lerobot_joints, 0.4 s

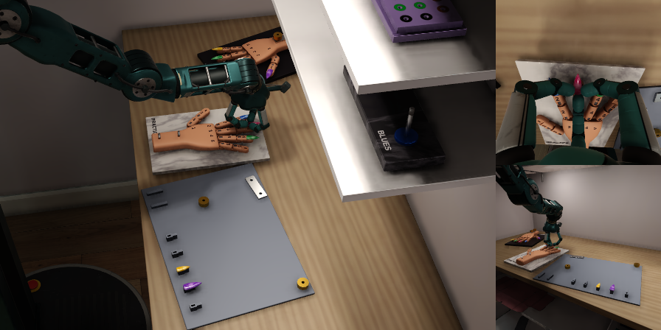R joints -15 40 40 36 -58 118, 584 195 33, -3 2 -100, -44 -90 0, 9, tips 0 -15 136, 11 7 136, -9 5 136. Torso joints 730. Base. Camera 336 -1238 1389, 12 69 -72, 99 -16 0
{"j1.pos": -14.9, "j2.pos": 39.6, "j3.pos": 40.3, "j4.pos": 36.5, "j5.pos": -57.8, "j6.pos": 118.2, "grip.pos": 6, "thumb_x.pos": 0.0, "thumb_y.pos": -15.2, "thumb_z.pos": 136.5, "index_x.pos": 11.4, "index_y.pos": 6.6, "index_z.pos": 136.1, "middle_x.pos": -8.8, "middle_y.pos": 5.1, "middle_z.pos": 136.3, "t1.pos": 730.3, "forward.pos": 0.0, "left.pos": 0.0, "turn_left.pos": 0.0}

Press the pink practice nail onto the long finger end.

{"j1.pos": -14.8, "j2.pos": 40.9, "j3.pos": 36.3, "j4.pos": 37.6, "j5.pos": -56.0, "j6.pos": 116.4, "grip.pos": 4, "thumb_x.pos": 0.0, "thumb_y.pos": -13.3, "thumb_z.pos": 135.4, "index_x.pos": 9.8, "index_y.pos": 5.8, "index_z.pos": 134.7, "middle_x.pos": -7.3, "middle_y.pos": 4.9, "middle_z.pos": 135.5, "t1.pos": 730.2, "forward.pos": 0.2, "left.pos": 0.0, "turn_left.pos": 0.0}
